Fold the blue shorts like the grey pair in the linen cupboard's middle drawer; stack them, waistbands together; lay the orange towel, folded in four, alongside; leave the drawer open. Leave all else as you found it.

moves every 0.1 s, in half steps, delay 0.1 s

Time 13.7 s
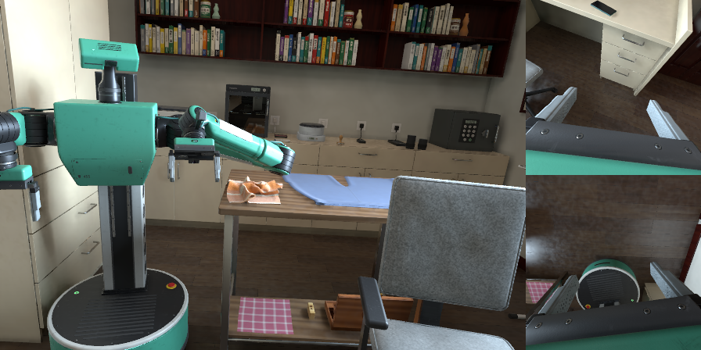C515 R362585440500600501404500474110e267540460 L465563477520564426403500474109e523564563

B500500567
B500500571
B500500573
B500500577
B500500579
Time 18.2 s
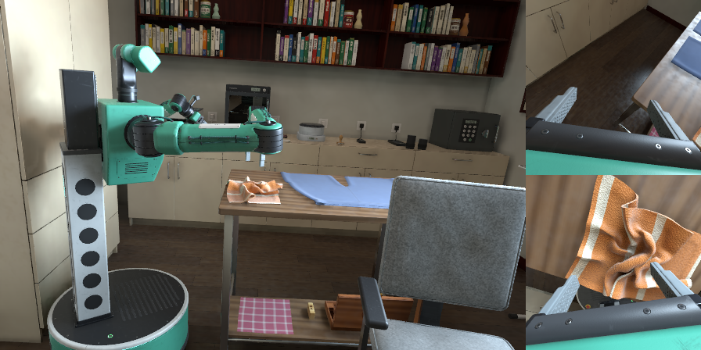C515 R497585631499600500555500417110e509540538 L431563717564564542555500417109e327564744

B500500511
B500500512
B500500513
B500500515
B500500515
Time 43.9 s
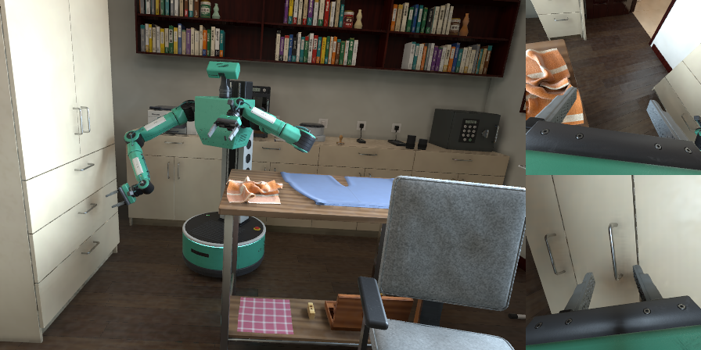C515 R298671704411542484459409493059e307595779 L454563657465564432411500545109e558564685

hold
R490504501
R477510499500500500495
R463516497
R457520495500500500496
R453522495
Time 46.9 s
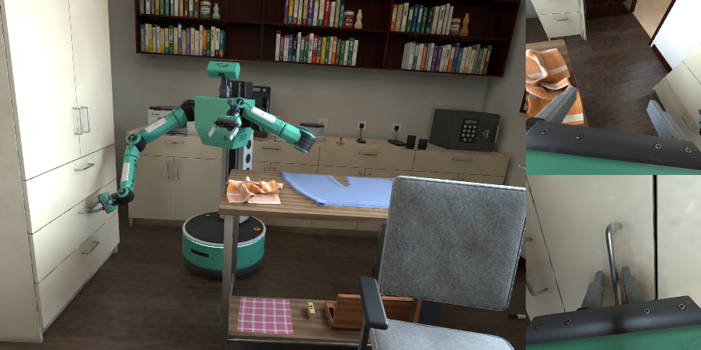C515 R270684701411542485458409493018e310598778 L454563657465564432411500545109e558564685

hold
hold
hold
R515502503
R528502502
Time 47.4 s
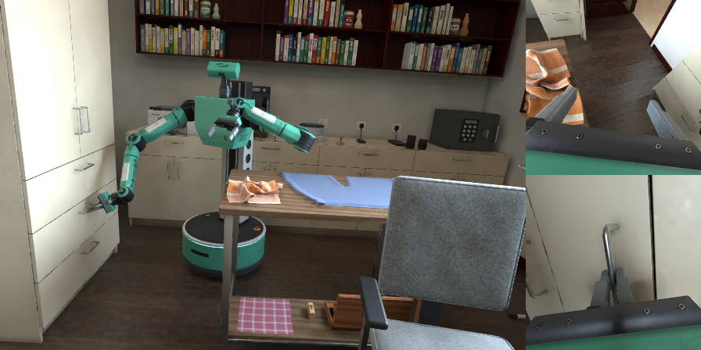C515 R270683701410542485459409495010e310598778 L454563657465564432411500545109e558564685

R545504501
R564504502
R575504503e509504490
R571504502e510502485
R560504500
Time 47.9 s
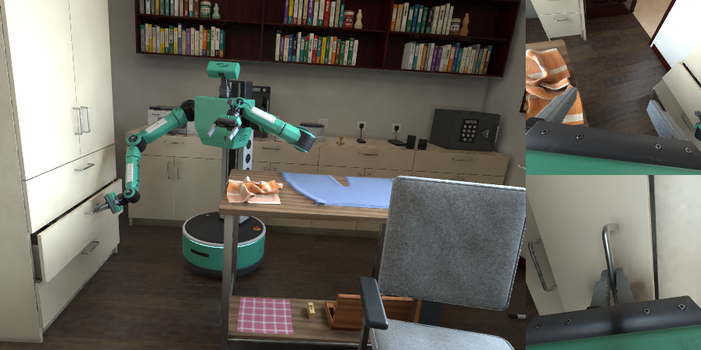C515 R280683701410541485459409496010e311599777 L454563657465564432411500545109e558564685

R560504500
R560504500
R560504500
R562504498
R562504498
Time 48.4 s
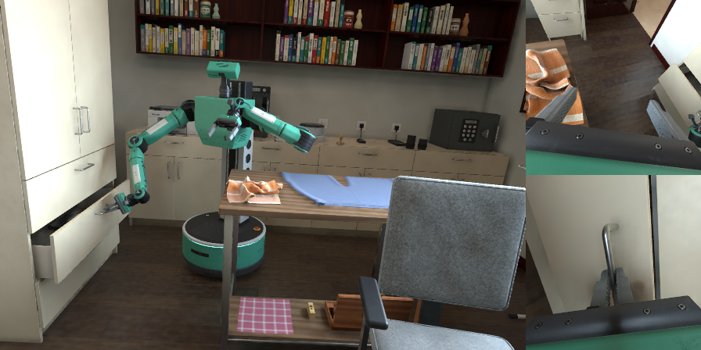C515 R294683701410541485459409496010e314601775 L454563657465564432411500545109e558564685

R562504498
R562504498
R563504496e520508482
R563504496e521508480
R561504495505496496500e522510481
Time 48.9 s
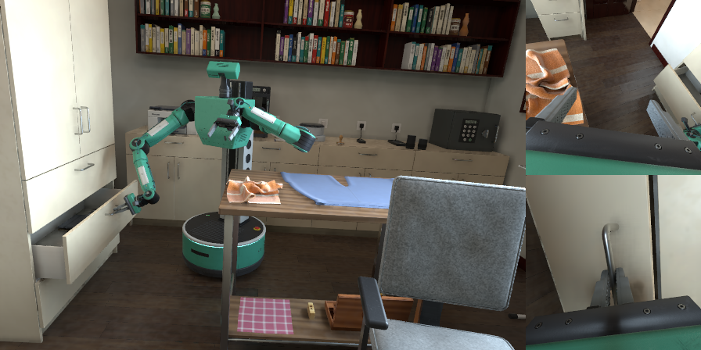C515 R307683701410541485460409496010e317604773 L454563657465564432411500545109e558564685

R562504494e522510481
R564504495
R562504494
R558504493
R553504493
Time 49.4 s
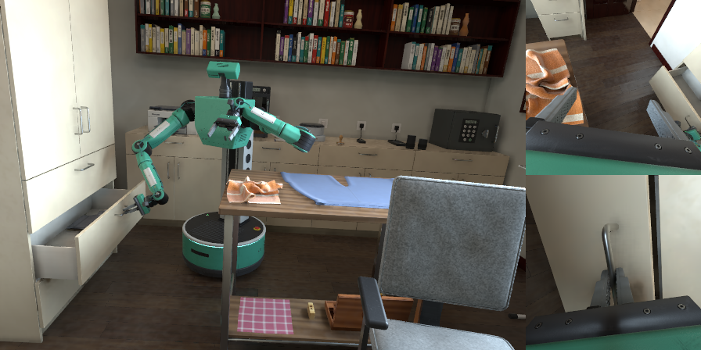C515 R320683702410541486459409496010e322607770 L454563657465564432411500545109e558564685

R544504491
R536504490
R523504491
R516504491
hold
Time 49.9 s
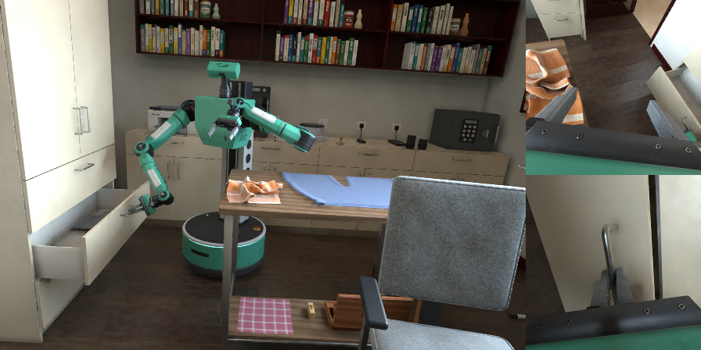C515 R326683702410541486460409496010e325609768 L454563657465564432411500545109e558564685

hold
R520504492
R529504493
R535502495
R537502496
R534502496
R528502497
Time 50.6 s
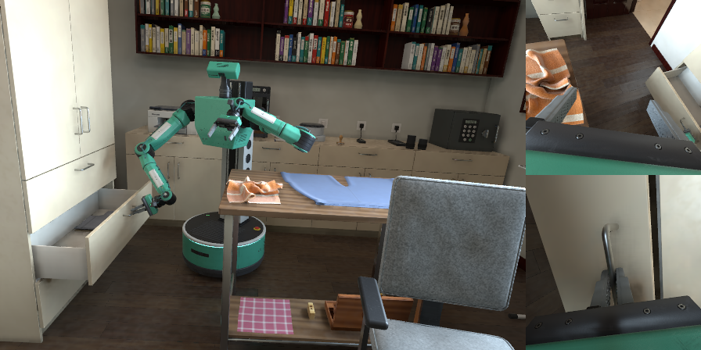C515 R330683702410541486459409496010e327610767 L454563657465564432411500545109e558564685

R519502496
hold
hold
R521502497
R534502496
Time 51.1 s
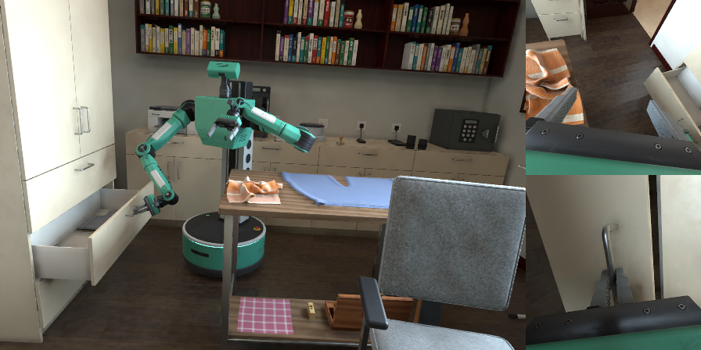C515 R333683702410541485459409496010e328610767 L454563657465564432411500545109e558564685

R541502496e521502483
R538502497
R527502496
hold
hold
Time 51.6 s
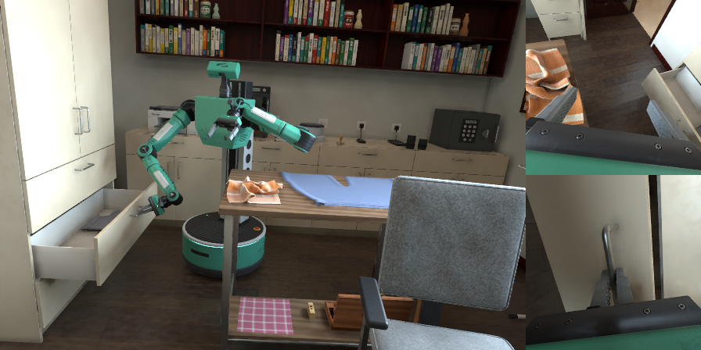C515 R339683702410541485459409496010e331611765 L454563657465564432411500545109e558564685

R522502496
R534502496
R544502496
R539502495
R527502496
R515502496
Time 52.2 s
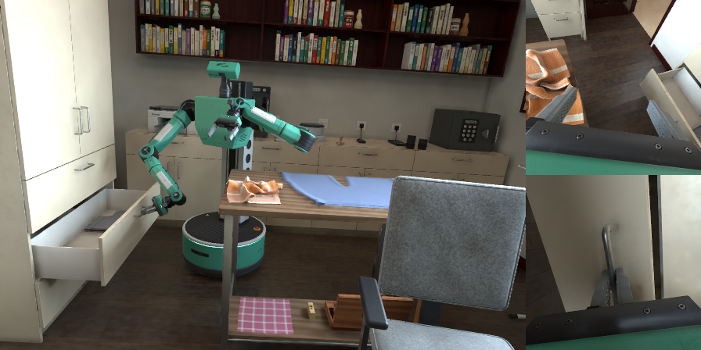C515 R345683702410541486459409496010e335613764 L454563657465564432411500545109e558564685

hold
hold
R522502496
R532502495
R542502495
R549502495
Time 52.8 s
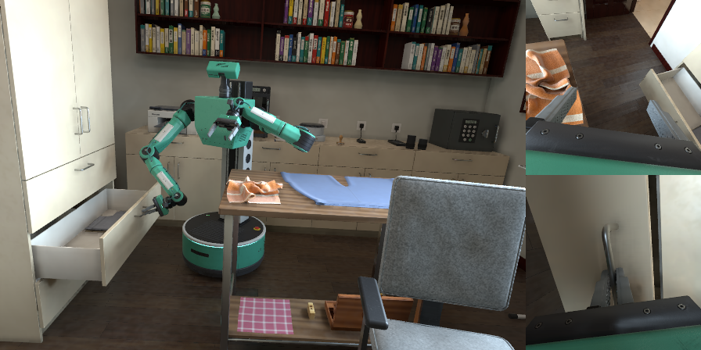C515 R345683702409540486460408496010e336613764 L454563657465564432411500546109e558564685

R551502496
hold
hold
hold
R536504497
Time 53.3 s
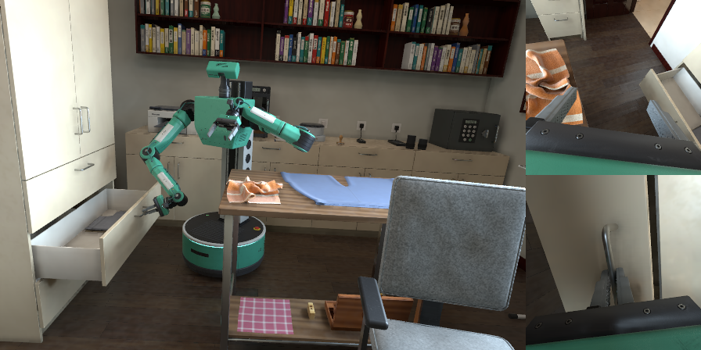C515 R346683702409539487461408497010e337614763 L454563657465564432411500545109e558564685

R523504498
R511502498
R503502499
R501502498
Re496492492
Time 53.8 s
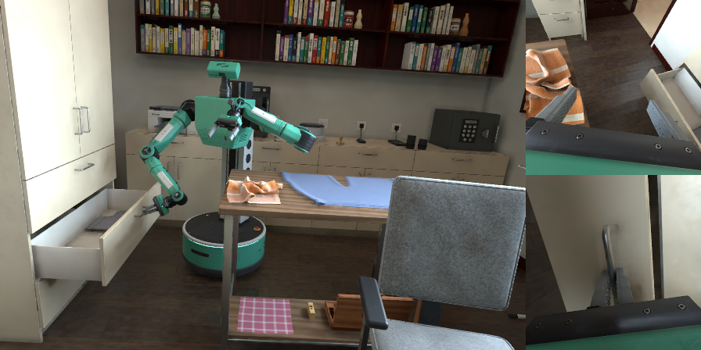C515 R346683702410542486458409496010e335613764 L455563657465564432411500545109e558564685

hold
hold
R501500498506496499530
hold
hold
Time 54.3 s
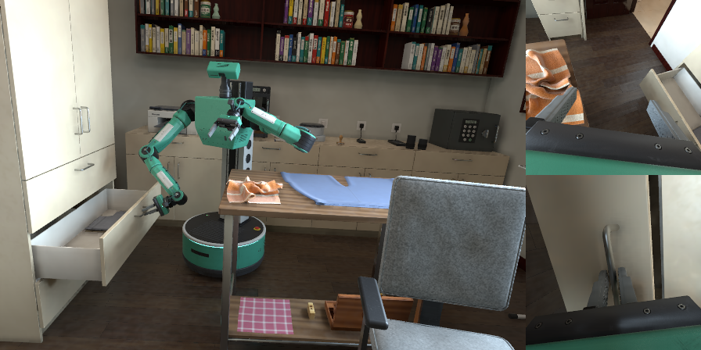C515 R346683702411542485458409495027e335613763 L454563657465564432411500545109e558564685

hold
R499500502502498501500
R499500502
hold
R501498503
hold
R503498502498500499509
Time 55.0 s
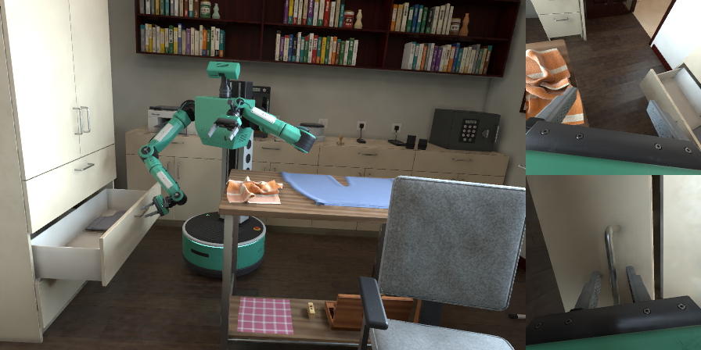C515 R346683702411542485458409493040e334613763 L454563657465564432411500545109e558564685

R524490507498504496500
R548480511496508492519
R548470511493514488500
R534462511488520485526e501482481
R518458505486524481500e485450461
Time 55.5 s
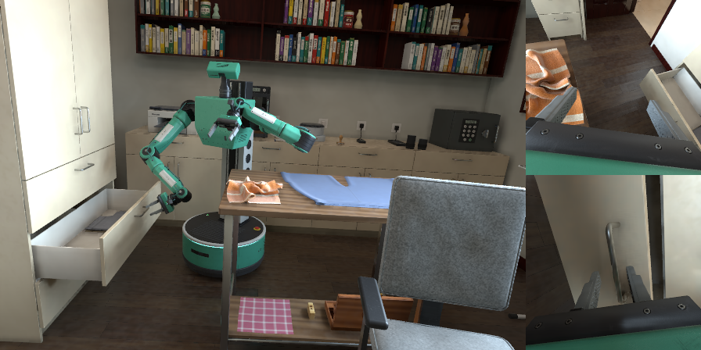C515 R353680703412547489453412498048e336614763 L454563657465564432411500545109e558564685

R509456501487526479507e479442459
R504456501487526479500e476450472
R504454501487526479507e475458483
R503452499487526479500e475464490
R504450498487526479507e476468496
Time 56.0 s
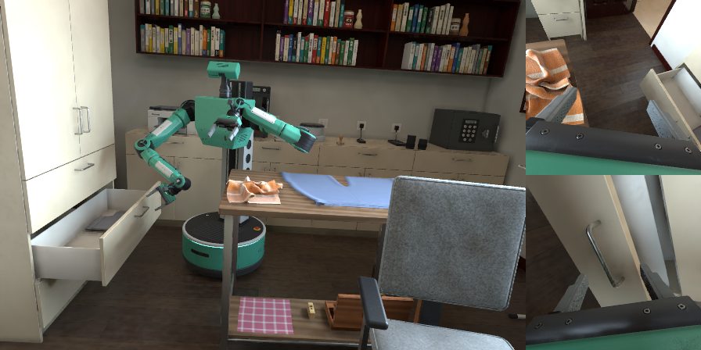C515 R357668704421561502440423521080e330601756 L454563657465564432411500545109e558564685

R504452498487526479500e477472499
R504450498486526481505e476474503
R503448499486526481500e475476505
R500448500487526479500e472468505
R498446499487526479500e467454502
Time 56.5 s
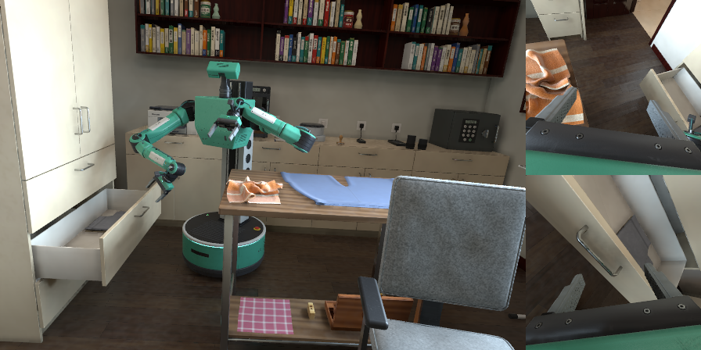C515 R358655703436576511435439545092e323593756 L454563657465564432411500545109e558564685

R496444499487526479505e464440500
R493442500487526479500e462436503
R488442499487526479500e460432509
R484440499486526478500e458428515
R479440498487526479505e458424520
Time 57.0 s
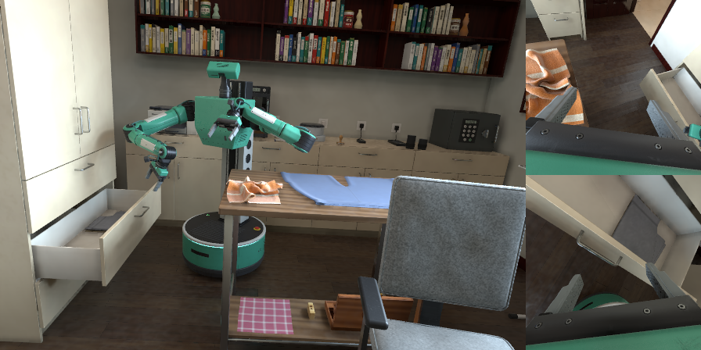C515 R356640702455588514439458567097e313578757 L454563657465564432411500545109e558564685

R477436499487526479500e460424524
R475436498487524479500e464444531
R472436498487524479500e465464541
R469434499486526478505
R467432499486526481500
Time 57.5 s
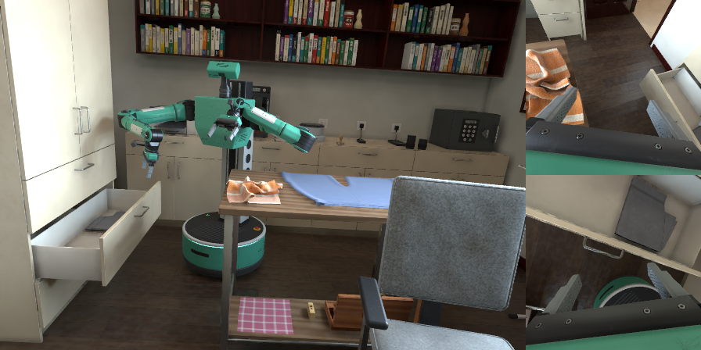C515 R350623701476597511451478584102e302561766 L454563657465564432411500545109e558564685

R463432497486526481500
R466436496488524482500
R468442498490520483503
R477454499492516487500
R481466499494512491500
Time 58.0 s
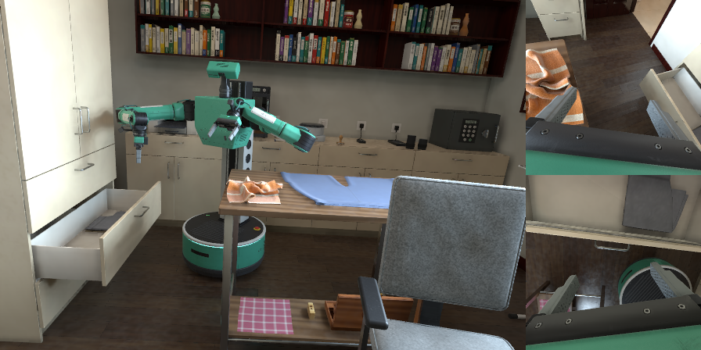C515 R341606700495600503469496595110e295556778 L454563657465564432411500545109e558564685

R490482501
R496494502499502497500
hold
hold
R501498503
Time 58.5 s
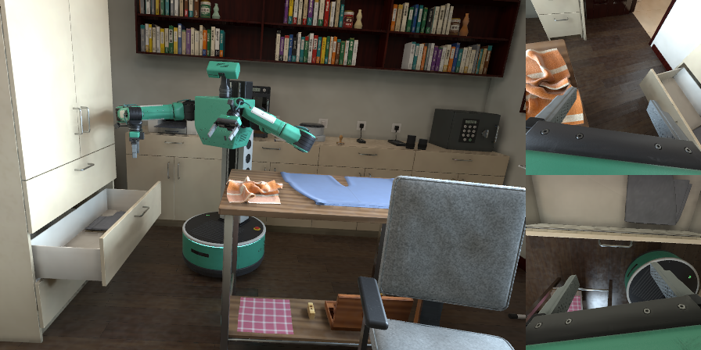C515 R339601700501600500475500597110e294555781 L454563657465564432411500545109e558564685

R502490501e501486496 L501490503e498494499
R502478501e501472496 L501478503e498482499
R501464503e501464498 L501462503e497468498
R501452503e501458498 L501452503e495460497
R499446502e502456497 L501446503e493458496
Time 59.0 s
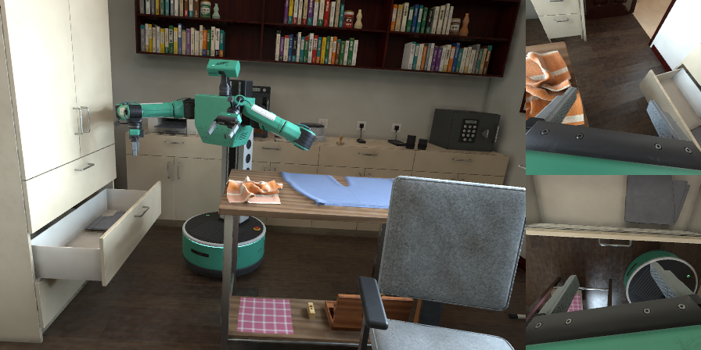C515 R339597700500600500475500597110e293550781 L454559657465564432411500545109e558560685

R499448502e502456497 L499448502e495456497
R501452503e502456497 L499452502e497456498
R501454503e502456497 L501454503e498456499
R502456501e502458497 L501456503e498458499
R499458502e502458497 L501456503e498460499
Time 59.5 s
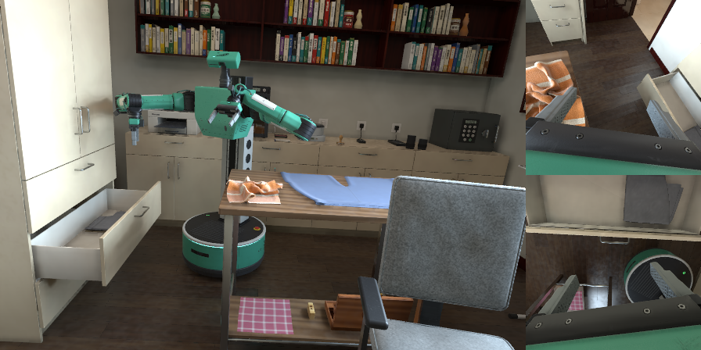C515 R339583700500600500475500597110e293538781 L454546657465564432411500545109e557547684

R499458502e501460498 L501458503e498460499
R501462503e501464498 L501462503e500464500
R501462503e502464497 L501460503e498464499
R501466503e502464497 L499466502e500466500
R501476503e501472498 L499478502e502472504
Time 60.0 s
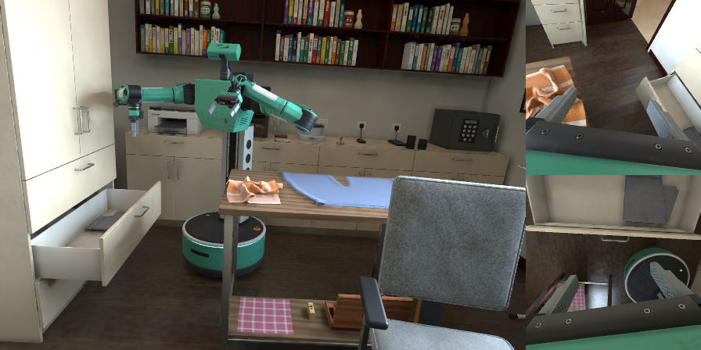C515 R339573700500600500475500597110e293527781 L454535657465564432411500545109e557536684

Le503488502
hold
hold
R500496500
hold
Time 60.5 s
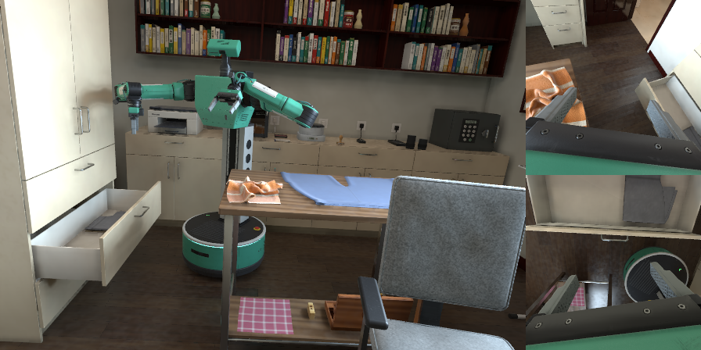C515 R339570700500600500475500597110e293524781 L454532657465564432411500545109e558533685

hold
B501505504
B501511509
B502518515
L508500498 B503525520
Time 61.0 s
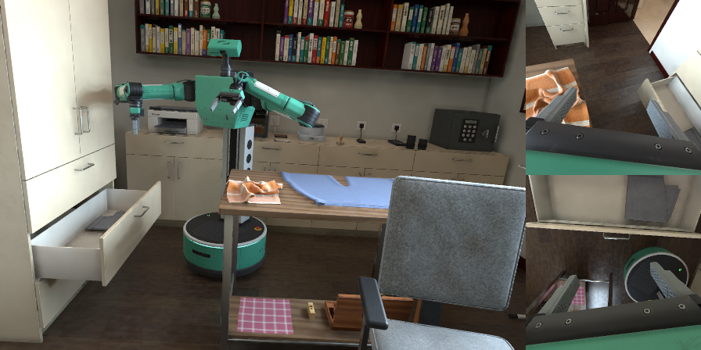C515 R343570696501600500473500596110e296524778 L458532655467564431410500544109e561533685

B503531525
B503537530
B504543535
B504548539
B504552543
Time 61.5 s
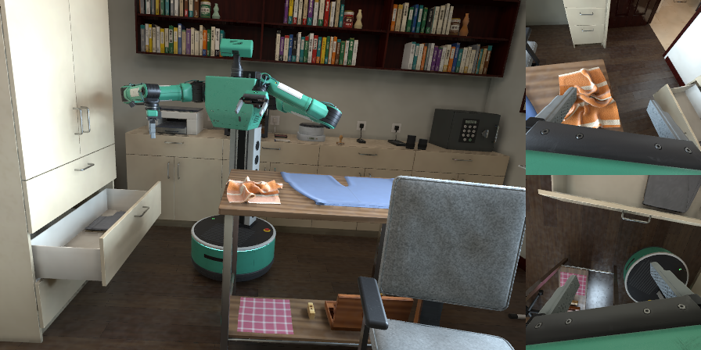C515 R373570675501600500463500593110e315524753 L492532647474564428406500534109e588533688

B504557547
B505561550
B505565553
B505567555
B505569557
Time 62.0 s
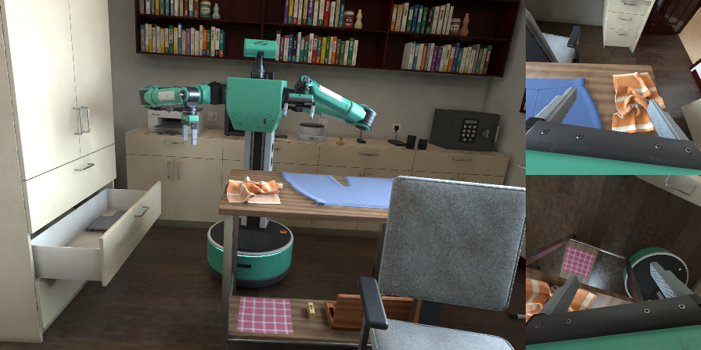C515 R427570647501600500446500584110e354524715 L550532642488564424401500516109e635533700

B505571558
B505572559
B505573560
B504572560
B504571559
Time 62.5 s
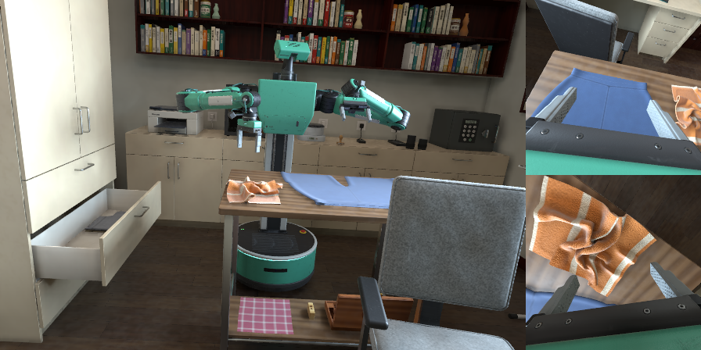C515 R498570628500600501429500570110e411524678 L619532650505564424400500493109e689533725

B505570558
B505568556
B505566554
B505562550
B505559548
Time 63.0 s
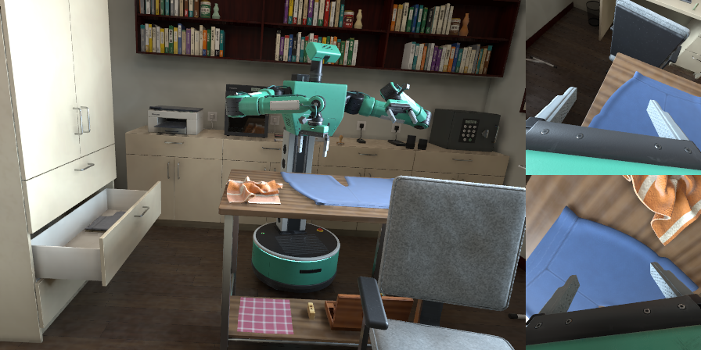C515 R568570625500600501415500553110e473524655 L681532673521564426404500472109e734533761

B504555545
B504550542
B504544537
B503538532
B503533527
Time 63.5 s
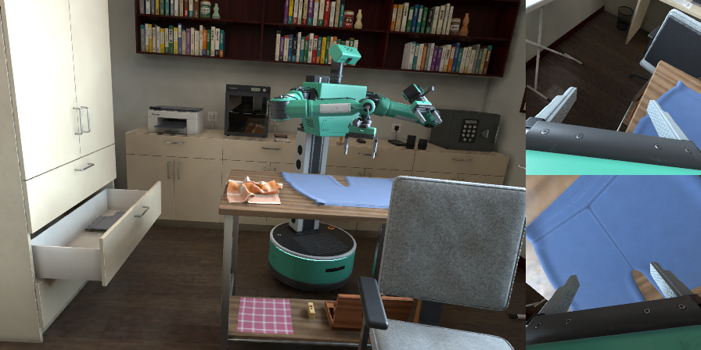C515 R619570633500600500408500539110e523524647 L724532697532564431409500458109e763533794

B503527522
B502521517
B501515512
B501508506
hold
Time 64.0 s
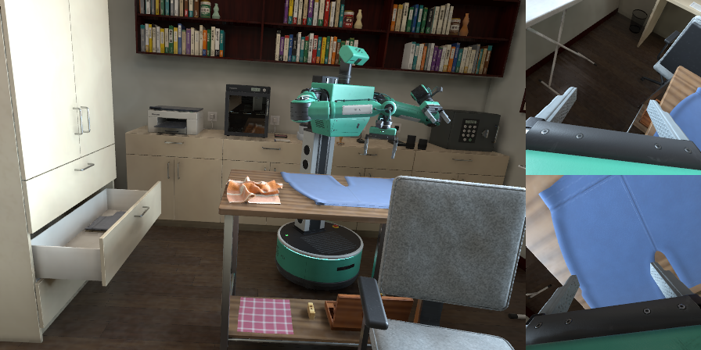C515 R640570638500600500406500533110e546524646 L741532710537564433413500451109e774533811

hold
hold
hold
hold
R503506488500498500496 L482518498506504502497
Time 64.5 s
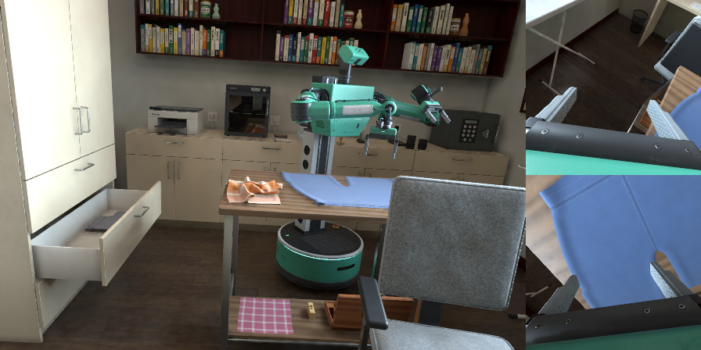C515 R640570638500600500406500533110e547524646 L740532710537564433413500451109e775533812

R508516474500494500488 L464538493515508503489
R514526458500492500500 L447558486523512506500
R517530449500490500493 L439572483527514506492
R520532446500488500500 L432580483529516507500
R519532447498488499492 L431578485529516507493
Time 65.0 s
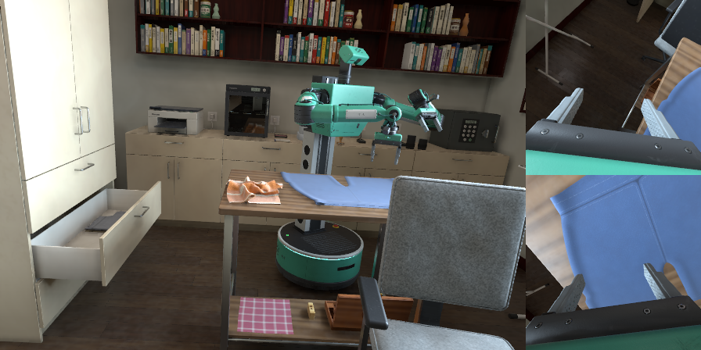C515 R644576628500600501404500526091e551526645 L729547707528577443408504461090e774538801

R519530447498490499500 L431576487529516507500
R519532447500490500492 L431576487529518507492
R520532449500488500500e543506497 L432578486529518507500
R521532447498488499492 L434578487529516507492
R521530447498488499500 L434576487528516509500e475518440
